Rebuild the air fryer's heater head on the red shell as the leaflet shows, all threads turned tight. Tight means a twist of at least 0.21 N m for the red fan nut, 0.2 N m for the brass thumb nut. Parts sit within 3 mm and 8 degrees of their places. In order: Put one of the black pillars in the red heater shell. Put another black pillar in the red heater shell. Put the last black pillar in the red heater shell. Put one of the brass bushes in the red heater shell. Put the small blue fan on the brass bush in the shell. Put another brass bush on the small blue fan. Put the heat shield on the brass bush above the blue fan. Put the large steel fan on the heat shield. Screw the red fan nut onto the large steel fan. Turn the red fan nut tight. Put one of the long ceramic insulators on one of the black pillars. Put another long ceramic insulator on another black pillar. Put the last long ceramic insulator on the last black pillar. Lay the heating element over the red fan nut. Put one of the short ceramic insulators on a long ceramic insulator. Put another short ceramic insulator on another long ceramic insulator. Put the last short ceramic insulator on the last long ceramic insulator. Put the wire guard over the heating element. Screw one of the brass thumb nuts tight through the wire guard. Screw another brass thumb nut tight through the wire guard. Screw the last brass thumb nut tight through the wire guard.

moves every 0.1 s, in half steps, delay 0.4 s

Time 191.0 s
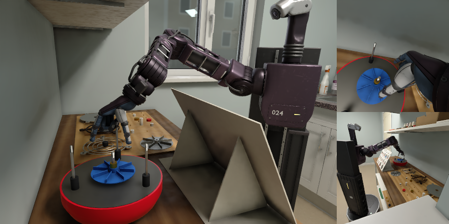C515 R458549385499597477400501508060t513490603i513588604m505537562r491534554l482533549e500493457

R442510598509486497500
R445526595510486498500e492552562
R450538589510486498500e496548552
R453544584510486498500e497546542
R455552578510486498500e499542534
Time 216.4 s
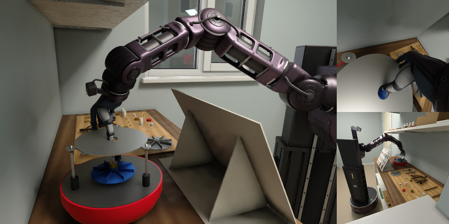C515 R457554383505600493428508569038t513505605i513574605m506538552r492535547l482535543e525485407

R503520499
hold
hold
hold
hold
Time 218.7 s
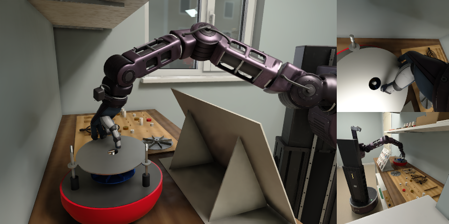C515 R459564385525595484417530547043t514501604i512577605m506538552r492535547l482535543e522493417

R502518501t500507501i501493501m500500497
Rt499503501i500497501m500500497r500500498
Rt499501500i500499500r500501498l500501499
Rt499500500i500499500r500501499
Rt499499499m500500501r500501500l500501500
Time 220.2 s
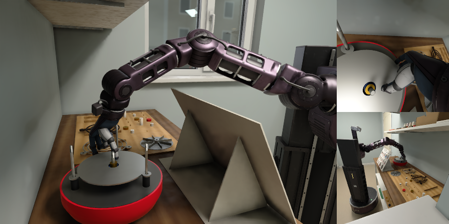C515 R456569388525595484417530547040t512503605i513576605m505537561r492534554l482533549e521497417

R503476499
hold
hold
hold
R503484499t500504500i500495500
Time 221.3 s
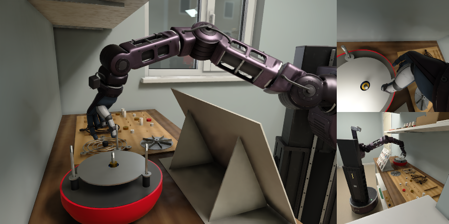C515 R456553388524596484416529546036t513505605i513572605m505537563r492533555l482532550e524490419

R542476501497480510500t500507500i500491500m500500498r500500499l500500499
R520486496499488504500t500501500i500501500m499500500r499500500l500501500
R508494496
Rm500500501l500500501
hold
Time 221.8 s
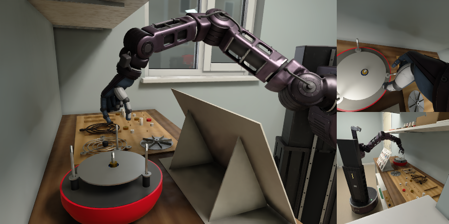C515 R467542391519597485406522526031t513508605i513567605m505537563r492533555l482532550e536479431

hold
hold
hold
R501500496
hold
hold
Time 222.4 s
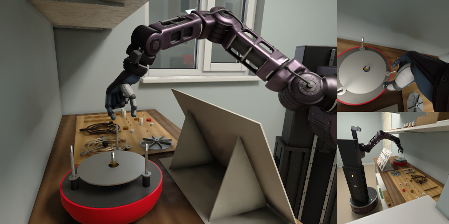C515 R469541391518597486405521522031t512509605i513569605m505537563r491533555l482533550e537479432

hold
B498499496
B494496483
B487491465
B480487448
B475484437
B472483430
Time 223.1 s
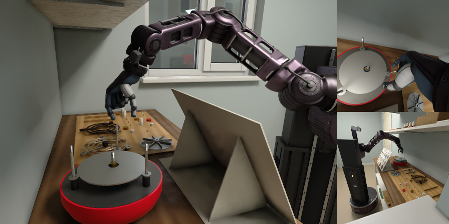C515 R468541392518597486405521523031t512509605i513569605m505537563r491533555l482533550e536479434

B473483431
B476485438
B482488452
B488492469
B495497487
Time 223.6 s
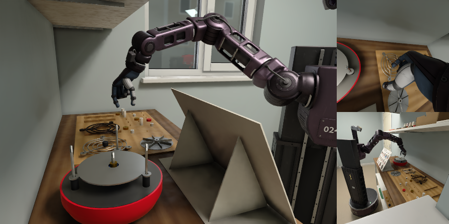C515 R462542438515597482412521541031t512509605i513569605m505537563r491533555l482533550e538479468

hold
hold
hold
hold
hold
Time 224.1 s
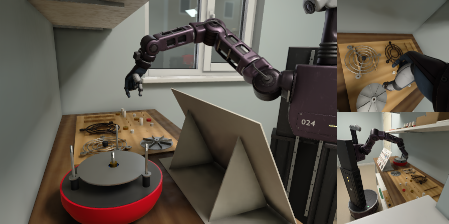C515 R464541467513597480417521552031t512509605i513569605m505537563r491533555l482533550e541479483

hold
hold
R508514494500494504500
R518534490500486508500
R536564485500476514500
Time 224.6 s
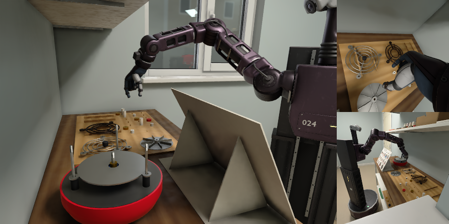C515 R463542466513597480417521552031t512509605i513569605m505537563r491533555l482533550e541479483

R550586485500468518500
R564598489500464518500
R570594493500464516500
R574588497500464514500
R572582497500464514500
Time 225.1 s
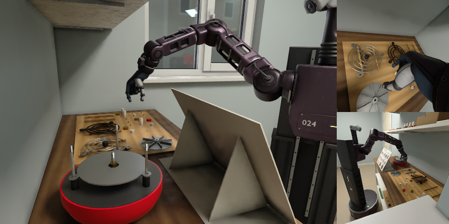C515 R467550465508598482411515543031t512509605i513569605m505537563r491533555l482533550e545479487

R558570499500470512500
R540556497500476510500
R520532498
R508514496
hold
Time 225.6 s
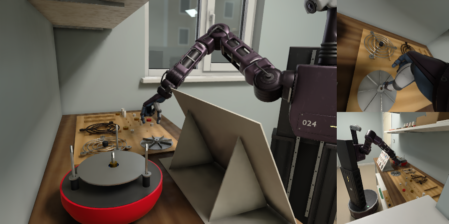C515 R484572464500599483401503514031t512509605i513569605m505537563r491533555l482533550e552488499

R502500498500500500500
R500498500
hold
R500498498
R500508500500498500500t500506500i500495500
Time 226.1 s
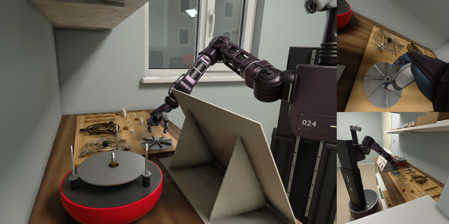C515 R487578464499599483400500506031t512509605i513569605m505537563r491533555l482533550e554494502

R496524508500496500500
R494538512500494500500i500495500
R492544510t500504500i500495500
R496542506502498500500t500504500i500495500
R498534500t500504500i500495500
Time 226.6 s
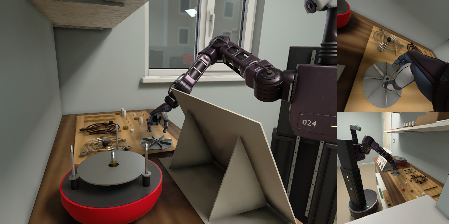C515 R487579464499598482400500506027t513512605i513567605m505537563r491533555l482533550e553495503

R502520498t500505500i500495500
Rt500505500i500495500
R502502498t500505500i500495500
Rt500505500i500495500
Rt500505500i500495500
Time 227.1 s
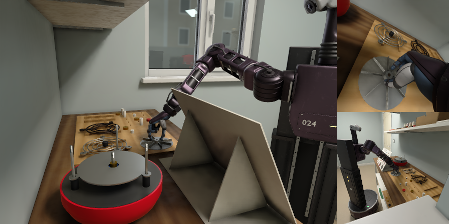C515 R486588466499599483400500503017t513518605i513559605m505537563r491533555l482533550e551503505

Rt500506500i500498500
Rt500508499i500499499
Rt500509499
Rt500507499
Rt501510497i501491498m500500499l500500499
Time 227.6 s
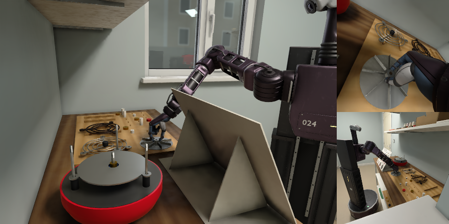C515 R486589466499599483400500503010t513523605i513554606m505537563r491533555l482533550e551503505

Rt501516494i502484495m500500497r500500498l501500498
R498498498t502522492i503479493
R500492498m500500497r501500497l501500498
R500482498m500500497l501500498
R500472498i503482493r500500498
R496462496t503522492m500500497r500500498l500500498
R478452488498504500500
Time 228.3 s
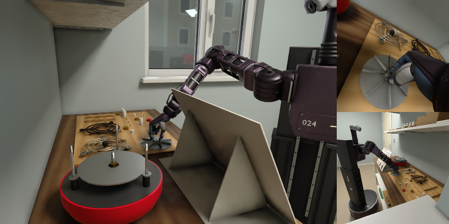C515 R486589467499599483400500503007t512525605i513553605m505537560r492533553l482533548e551503505

R456444481498508502500m500500497r500500498l500500498
R434438469498512502500
R421434461498514504500m500500498r500500498l500501498
R423428451498514504500
R433422445498512504500
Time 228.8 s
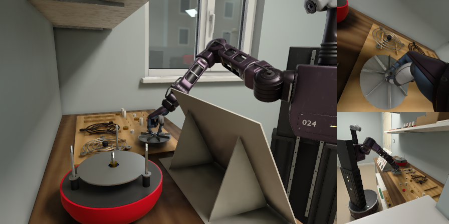C515 R482579465499598482400500506006t512526605i513553605m505537555r492533551l482533546e550494500

R449418435498510504500m500501499r500501499l500501499e473472456
R461416427498508504500
R475422416
R485428408
R493438400r499501499
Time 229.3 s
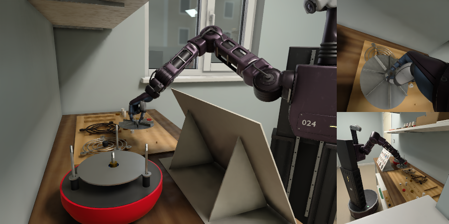C515 R464562454494598481401497516006t512526605i513553605m506537553r492533548l482534544e540484487

R500444392500498500500
R506454388500496500500e469490448
R508464386500494498500e467492442
R510474384500492498500e465494436
R512482382500492498500e465498430
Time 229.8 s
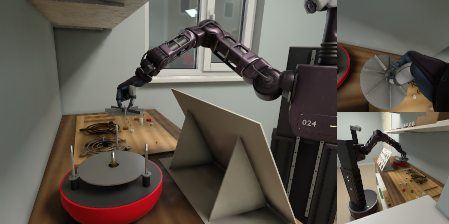C515 R460545432493598481402497518007t512526605i513553605m506538553r492535547l482535543e535480478

R512490380500492498500e467498422
R512496382500490498500e469498416
R510506382500490500500
R508512386500490500500
R507520406500492500500
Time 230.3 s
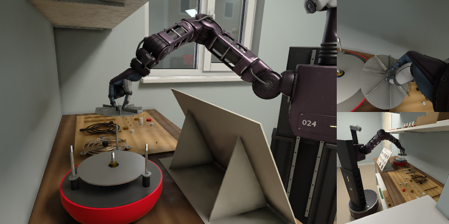C515 R462539404496598482401499512007t512526605i513553605m506538553r491535547l482535543e527478461

R505518432500494498500
R504510466
R504502488
hold
hold
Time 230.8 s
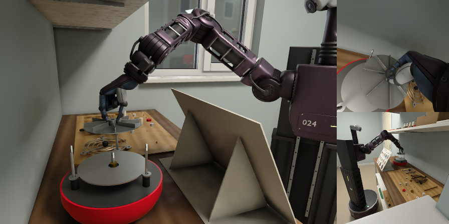C515 R464543379499599483400500506007t512526605i513553605m506538553r491535547l482535543e522479441

hold
hold
R502496502
hold
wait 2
R510508490500500502500
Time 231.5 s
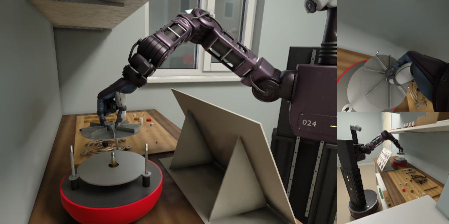C515 R464544377499599483400500505007t512526605i513553605m506538553r491535547l482535543e521479440

R516522482502500502500e494510484
R514542482e486524486
R508554492
R500552500
R500540502
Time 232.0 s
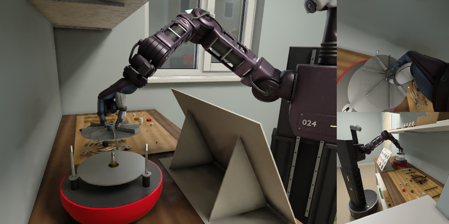C515 R465545376499599483400499505007t512526605i513553605m506538553r491535547l482535543e521479438

R498526502
R498516504
R500512504
R504514502
R504524500
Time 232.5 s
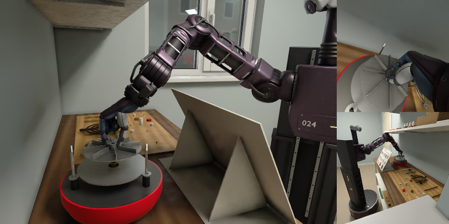C515 R465557375499599484400499505007t512526605i513553605m506538553r491535547l482535543e518485436

R504532500
R502530500
R502518500
R502508500
hold
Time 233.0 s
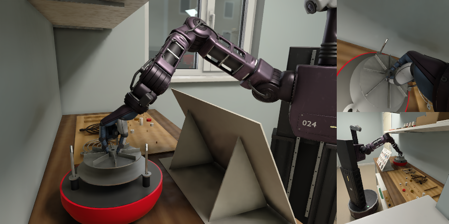C515 R465562375499599484400499505007t513526605i513553605m506538553r491535547l482535543e517487435

hold
hold
Rt501511497i502490497r500501500
R502498500t501500500i500499500r500500499
R502496500t500498500i500502500r500499500
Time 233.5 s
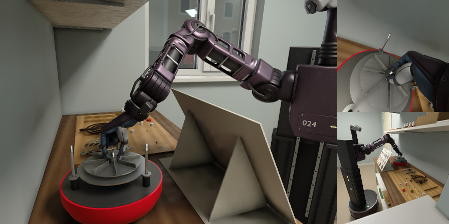C515 R465565375498599484400499505007t513526605i513553605m506538553r491535547l482535543e516488434

R502494500t500496500i500504500r500499500
R504486500t500489499i500510499m500500502r500500501l500500501
R504476500t500476499i500524499m500499506r500501504l501498502
R504462500t500478498i500520499m500498506r500499504l500499504
R502454500t500489499i500509500m500499506r500499503l500499503
R502452500t500499500m500500504r500499504
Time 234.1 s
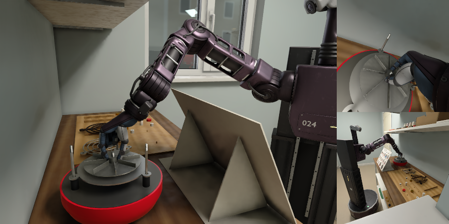C515 R465564375499599484400499505015t513521605i513558605m506538553r492534547l482535543e516488435

R502458500t500503501r500500504l500500501
R502474500i500499500l500500501
R502488500i500499500m500500501l500500501
Rl501500501
Rl501500501
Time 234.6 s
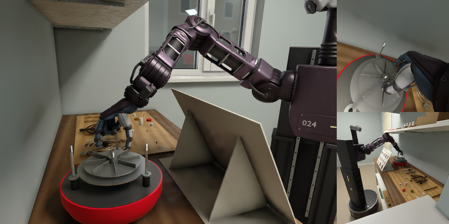C515 R465554375499599484400499505040t513503604i513575605m506537561r492533554l482533547e518484437

Rl500500501
Rl500500502
hold
R502500500
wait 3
Rt500499500i500501500m500500501
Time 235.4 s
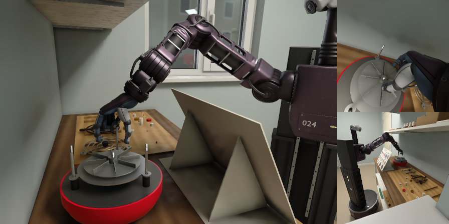C515 R465553375499599484400499505038t513505605i513574605m506537562r492534555l482533550e519484438

Rt500496500i502505501m499501510
Rt500491500i504510500m498511528
Rt500488499i505512499m499537539
Rt500489498i505509498m500548530
Rm502540514
Rm502522502
hold
Ri501503499m500503499
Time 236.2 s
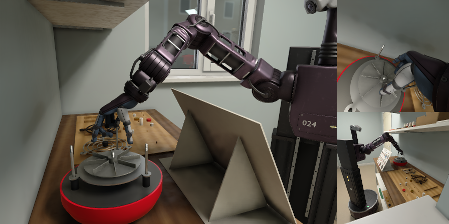C515 R465553375499599484400499505073t513492604i518588605m504568604r492534555l482533550e518484438

hold
hold
hold
hold
hold
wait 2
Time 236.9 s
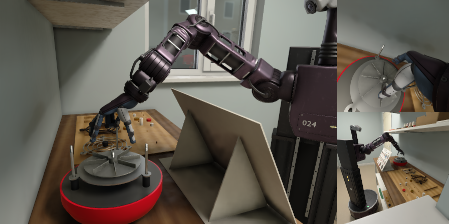C515 R465553375499599484400499505080t513489603i520587605m505590605r492534555l482533550e518484438

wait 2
R500490518500502500500t500506501i500498500m500496500
R495480542502504500500t500517501i500488500m500487500
R489472576502506500500t500516501i500489500m500487500e507494566
R485472602502506500500t500511500i500492499m500488500e511496586
R488478616502506500500m500495500e515502598
R492486618504504500500t500502500i500501500m500499500e519508596
R494492618504504500500i500496500m500497500e527508592
R494498618504504500500i500496500e533504584
R498502618504506500500e539498573
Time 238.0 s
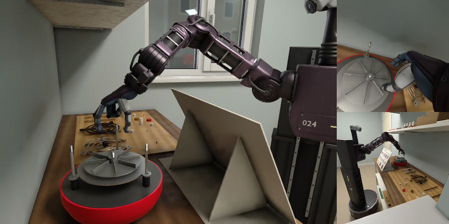C515 R462548394498599485400500509055t513507604i520575605m505574605r492534555l482533550e521483454

R500504620e543494565
R502508620502504498500e545492559
R502512620502504498500
R504514618504506500500
R506516616504506500500
